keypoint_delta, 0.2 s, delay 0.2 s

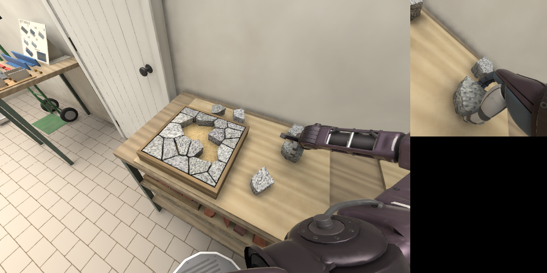R 377 538 412, 0 100 0, 54 0 84, 59, tips 13 3 105, 20 75 105, 6 76 105, -8 34 53, -18 33 48. Base. Head -22 48. Camera 595, 0 74 67, 100 0 0

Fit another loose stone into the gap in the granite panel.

R489471503510500511490501488t501520499i499488500m500489499r500500498l500500498 B500500500
